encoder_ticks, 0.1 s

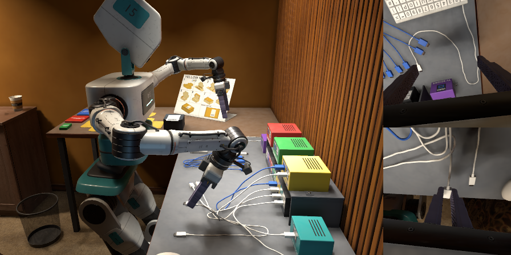R joints 96 61 -103 90 111 -106 -143, 361 -359 86, -49 6 -87, -12 -99 0, 16. L joints 121 67 -109 108 97 -86 34, 469 340 182, 21 -2 -98, 9 100 0, 128. Torso joints 313. Base. Camera 453 -1187 634, -10 94 -33, 99 10 -2
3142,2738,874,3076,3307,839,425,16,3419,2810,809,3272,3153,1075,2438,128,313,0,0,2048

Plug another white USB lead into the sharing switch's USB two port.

3177,2723,874,3018,3394,854,576,0,3421,2810,810,3272,3155,1073,2438,128,311,0,0,2048
